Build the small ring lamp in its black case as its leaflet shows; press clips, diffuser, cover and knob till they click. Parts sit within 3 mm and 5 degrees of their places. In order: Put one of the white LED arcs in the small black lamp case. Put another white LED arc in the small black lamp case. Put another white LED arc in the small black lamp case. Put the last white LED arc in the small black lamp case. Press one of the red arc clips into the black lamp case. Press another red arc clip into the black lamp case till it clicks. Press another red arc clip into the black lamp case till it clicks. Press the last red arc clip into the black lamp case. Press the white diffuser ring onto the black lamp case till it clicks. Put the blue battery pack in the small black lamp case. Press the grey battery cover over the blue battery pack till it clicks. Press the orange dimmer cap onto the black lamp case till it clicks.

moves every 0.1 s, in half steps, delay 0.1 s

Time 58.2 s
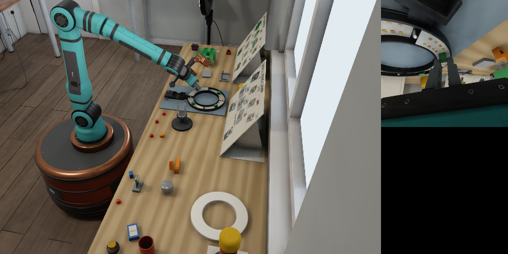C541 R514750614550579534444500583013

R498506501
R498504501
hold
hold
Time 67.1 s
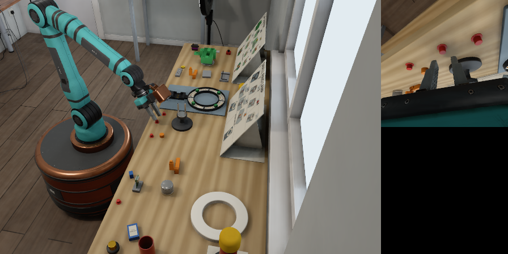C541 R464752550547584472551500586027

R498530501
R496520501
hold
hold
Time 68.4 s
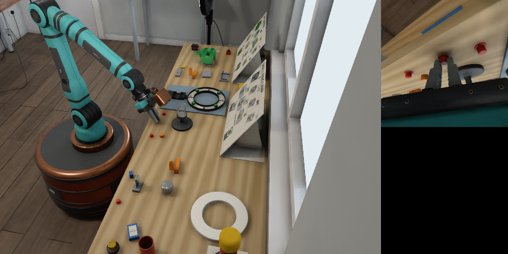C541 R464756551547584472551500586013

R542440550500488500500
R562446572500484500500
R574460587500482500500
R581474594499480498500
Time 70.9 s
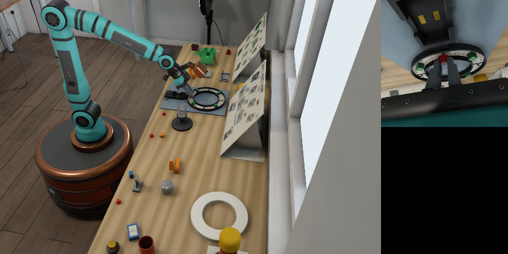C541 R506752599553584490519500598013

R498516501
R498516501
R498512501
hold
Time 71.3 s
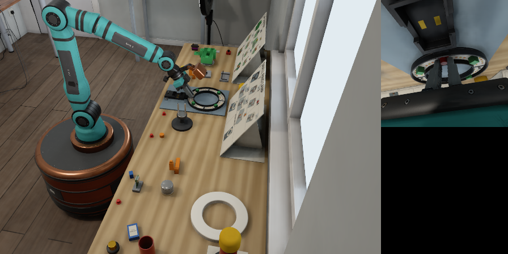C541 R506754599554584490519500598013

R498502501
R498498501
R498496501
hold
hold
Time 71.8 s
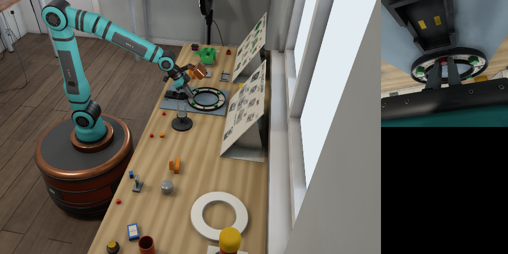C541 R506754599553584490519500598013

hold
hold
R498496501500500500514
R498496501500500500513
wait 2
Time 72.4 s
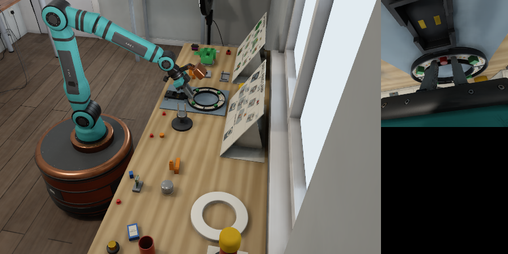C541 R506754599553584490519500598026

R497488499
R497468499499502498500
R482454483499504498500
R456454460499508498500
R427466432499512498500
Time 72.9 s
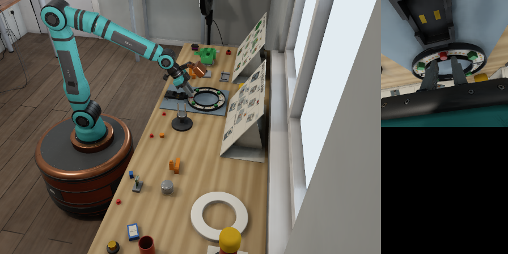C541 R504749598553584489520500598026

R409480414499516498500
R399492405499518498500
R398498403499518498500
R397504406499518498500
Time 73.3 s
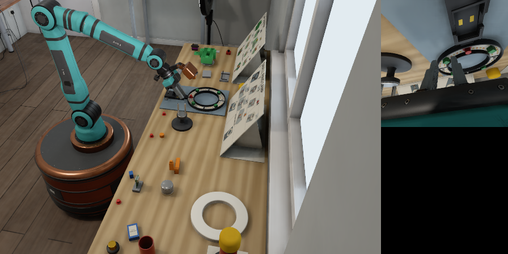C541 R492746586553583485527500596026

R401510409497518499500
R417518422498516501500
R438528443498512501500
R465530467
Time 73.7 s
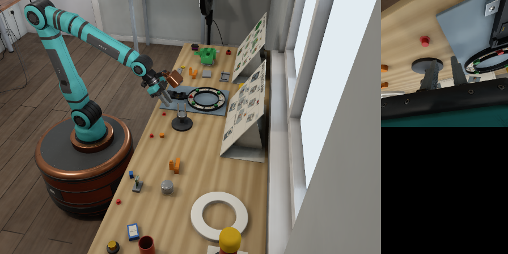C541 R476747570553583480537499593026

hold
R493508494
hold
hold
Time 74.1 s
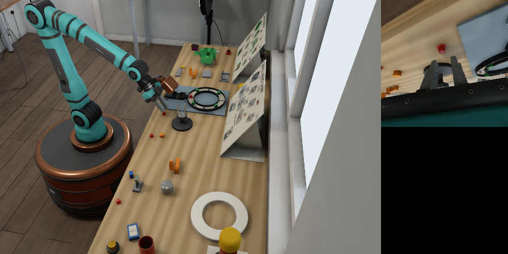C541 R472751566552583478539500592026

hold
R498510501
R498522501
R498530501
R498530501
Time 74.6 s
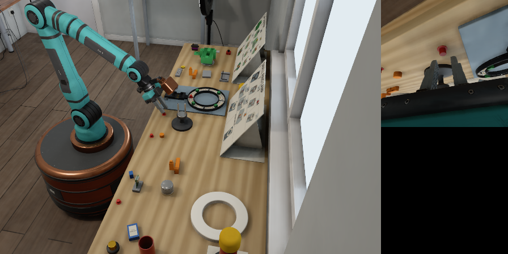C541 R472754566552583478539500592026

R498520501
hold
hold
hold
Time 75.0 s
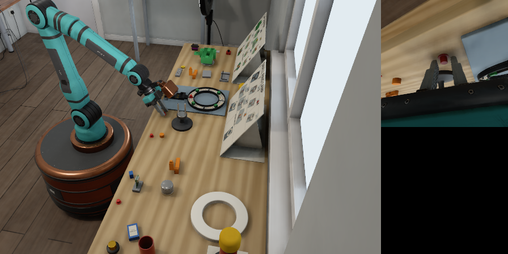C541 R472757566552583478539500592026

R498498501500500500474
hold
hold
hold
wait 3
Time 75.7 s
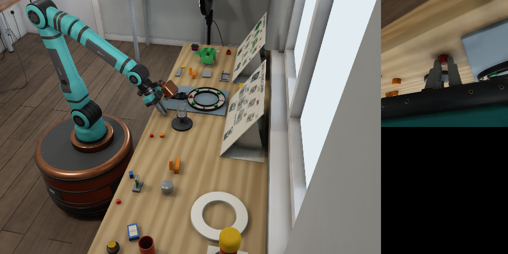C541 R472757566552583478539500592013

hold
R498496501
R500486500
R503472501
R515458505500498500500
R525452509
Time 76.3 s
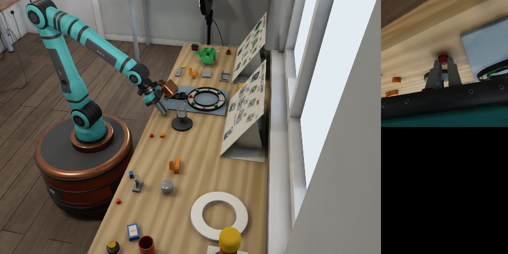C541 R472756566552583478539500592013

R532458511500496500500
R530470511
R520482507
hold
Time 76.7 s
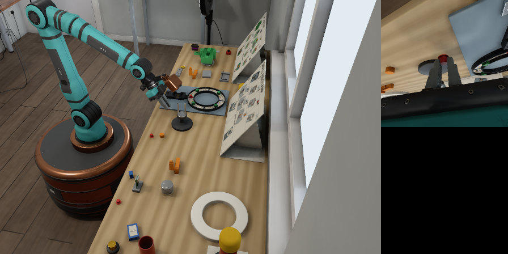C541 R477749568552583479538500593013

hold
hold
hold
R516492507500498500500
R536486514500496500500
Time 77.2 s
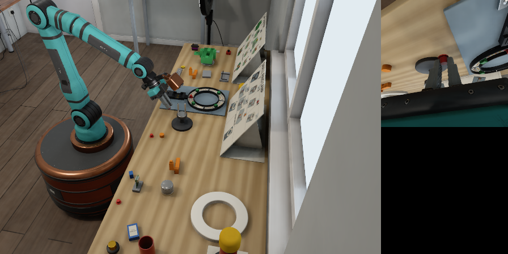C541 R478748568552583479538500593013

R565482523500494500500
R590482531500492500500
R610484538499492498500
R620488540499490498500
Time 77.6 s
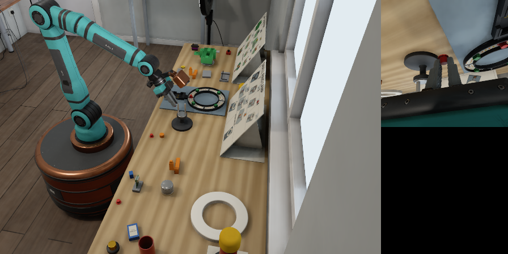C541 R487746571552583480535500594013

R623492543501490497500
R626494544502490499500
R626496544502490499500
R626498544499490498500
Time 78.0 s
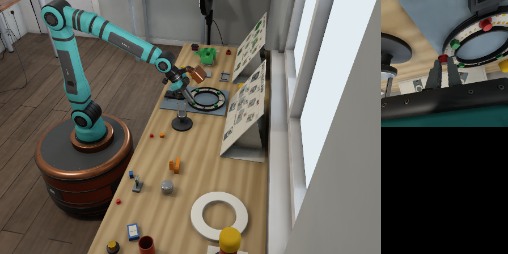C541 R508745578553583483530500595013

R625498542499488498500
R623500543501490497500
R619506543502490499500
R610514538501490497500
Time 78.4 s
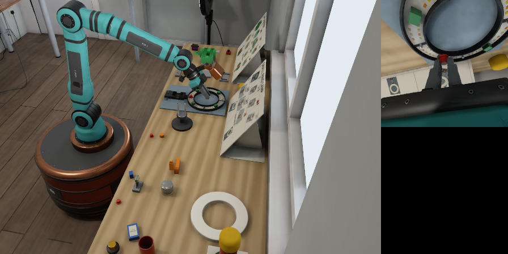C541 R529745585554583486524501597013

R583522529
R553526520499494498500
R523520510
R509510505
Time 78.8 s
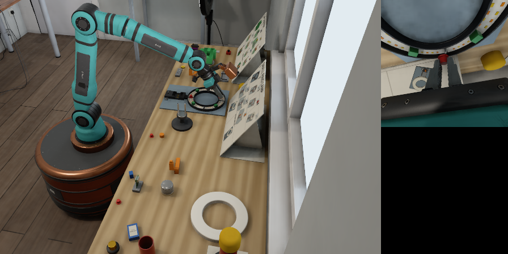C541 R545749591555583489520500598013

hold
hold
hold
R498500501
R499504503
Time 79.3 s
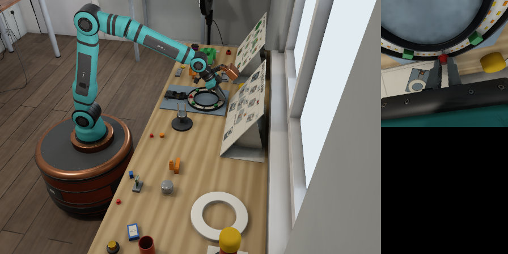C541 R546750591555583489519500598013

R499506503
R499508503
R498510501
R498512501
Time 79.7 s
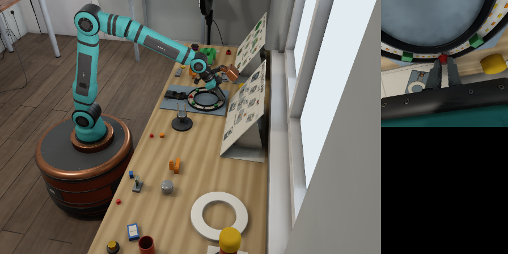C541 R546752591555583489519500598013

R498514501
R498516501
hold
hold
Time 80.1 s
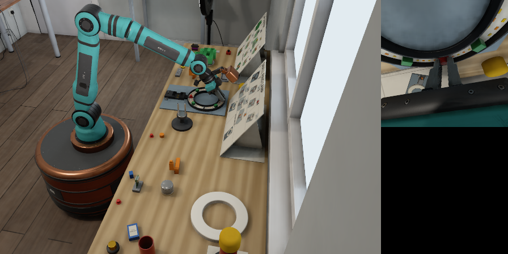C541 R546754591556582489519500598013

R498502501
R498498501
R498496501
hold
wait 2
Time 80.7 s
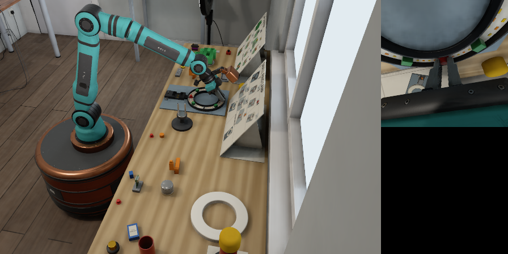C541 R546754591555583489519500598013

hold
hold
R499494503
hold
hold
R498494501500500500515
R498494501500500500513
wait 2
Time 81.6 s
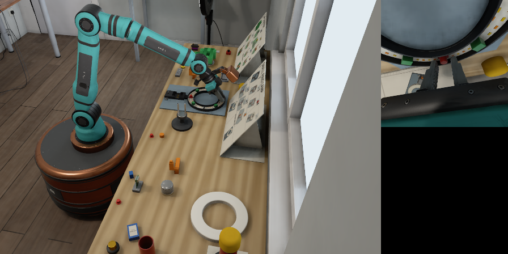C541 R546753591555583489519500598026

R498488501
R498468501
R489442494499504498500
R471416482499510498500
R452400467500514500500
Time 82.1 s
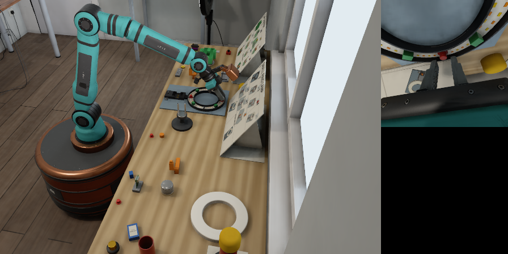C541 R546748591555583488520500598026

R439392456500518500500
R432392450500520500500
R429392447500520500500
R423398443500520500500
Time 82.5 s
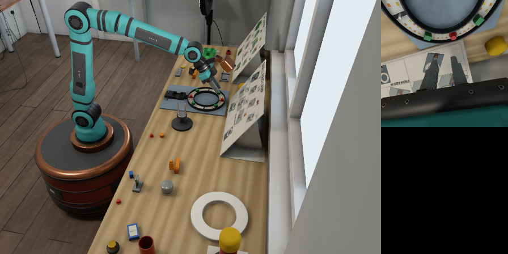C541 R537733584554583484529500596026

R414408438500520500500
R406422432500520500500
R399436426498520501500
R395452422498518501500
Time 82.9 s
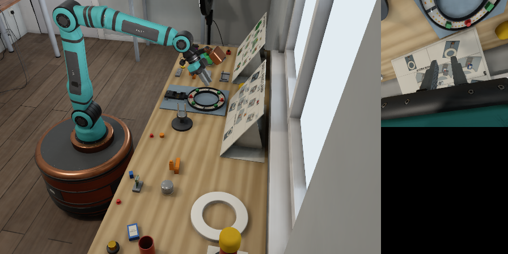C541 R522716573552583478541499591026

R392470419498518501500
R388484416500520500500
R386494416500520500500
R386506416499520503500
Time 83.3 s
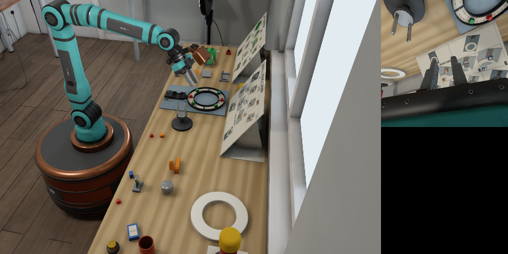C541 R506711560549583473549499587026

R389520418499520503500
R393538422499520503500
R397556425498520501500
R403572431498520501500
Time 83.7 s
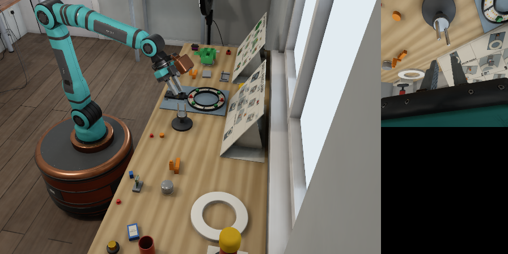C541 R486715545545583467560499580026

R411584435498520501500
R420596440498520501500
R424604445500520500500
R427606447500520500500
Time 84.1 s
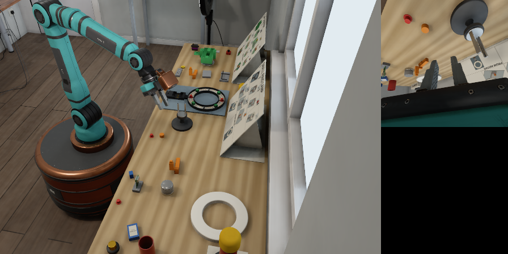C541 R472729534541583462569500573026

R431604452501518502500
R443592460499516503500
R461576473499512503500
R476552484498508501500
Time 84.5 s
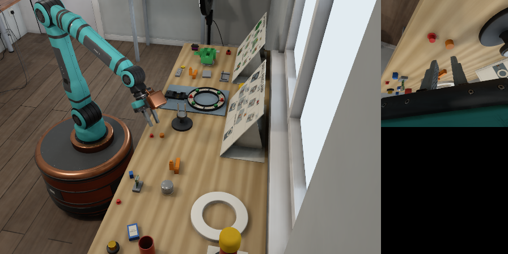C541 R461746526537583458576500565026

R489526494
R493508499500502500500
hold
hold
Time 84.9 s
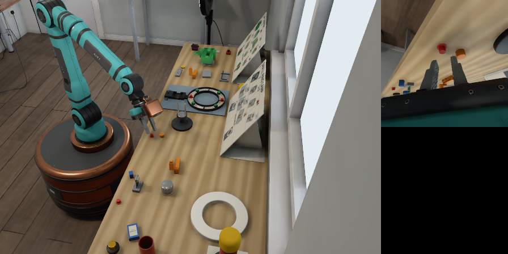C541 R459751524536583457577500563026

hold
R499510503
R499522503
R498532501
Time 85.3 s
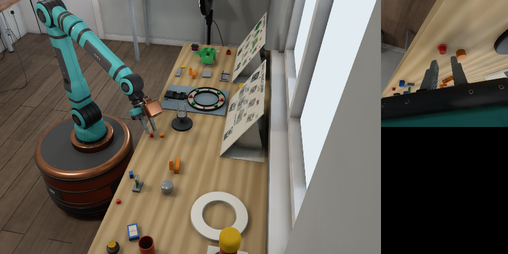C541 R459752524535583457577500563026

R498530501
R498522501
hold
hold
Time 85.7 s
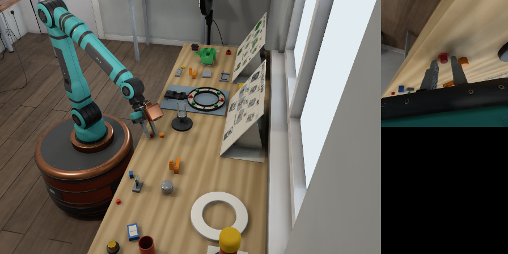C541 R459757524535583457577500563026

hold
hold
R498496501500500500474
hold
hold
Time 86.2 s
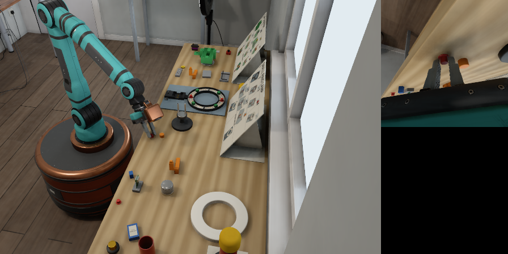C541 R459757524535583457577500563013

hold
R499492503
R499480503500502500500
R500464511500506500500
R503454523500512500500
